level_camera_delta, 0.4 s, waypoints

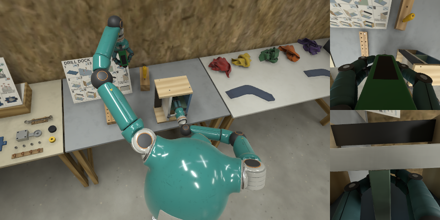R 132 1087 867, -28 1 96, -1 -100 0, 9, tips 0 -15 145, 12 11 146, -12 11 146. L -179 829 931, 10 100 0, 96 -9 27, 35, tips 0 25 145, 12 -26 146, -12 -26 146. Base. Camera 1235, 5 81 58, 100 -7 0

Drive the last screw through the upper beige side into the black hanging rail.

R499500500500500500491t500540473i500466478m500467479 L397621519500500507485t500456473i500537484m500536484 B500500500
